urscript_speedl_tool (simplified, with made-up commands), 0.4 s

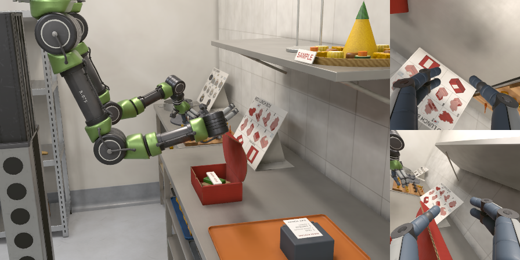R 106 383 1594, 44 -9 90, 69 -60 -40, 56, tips 0 -37 145, 12 36 146, -12 36 146. L -9 542 2028, 57 82 -5, -51 40 76, 53, tips 0 36 145, 12 -34 147, -12 -34 146. Base. Camera 1571, -1 27 96, 100 3 0

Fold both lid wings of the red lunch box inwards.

right: speedl(in_tool([-0.099, -0.017, -0.125, 0.10, -0.45, 0.37]), a=5)
right: rq_move(142)
right: set_thumb([0.000, 0.000, 0.000])
right: set_index([0.000, 0.000, 0.000])
right: set_middle([0.000, 0.000, 0.000])
left: speedl(in_tool([0.067, -0.109, 0.051, 0.46, 0.09, -1.11]), a=5)
left: rq_move(142)
left: set_thumb([0.000, 0.000, 0.000])
left: set_index([0.000, 0.000, 0.000])
left: set_middle([0.000, 0.000, 0.000])
set_base([0.000, 0.000, 0.000])
